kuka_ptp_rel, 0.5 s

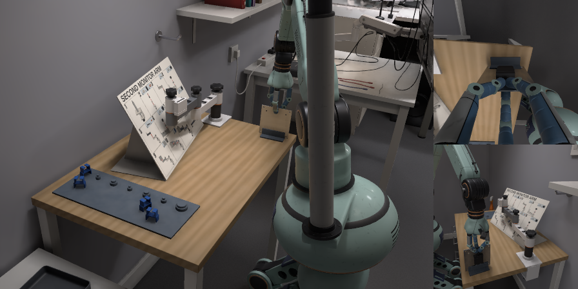R joints 61 25 107 13 45 136, 210 -407 896, -1 2 -100, -90 44 2, 4, tips 0 -9 147, 7 4 147, -11 6 148. Torso joints 225. Base. Camera -214 1012 1529, 37 -79 -48, -89 -45 5

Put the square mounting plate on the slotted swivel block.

PTP_REL {A1 0.21, A2 -1.98, A3 -0.63, A4 -0.53, A5 2.58, A6 0.08}
GRIP(0.0)
SET_thumb({thumb_x 0.0, thumb_y 10.4, thumb_z -5.2})
SET_index({index_x -10.9, index_y -6.2, index_z -8.2})
SET_middle({middle_x 14.2, middle_y -7.5, middle_z -7.5})
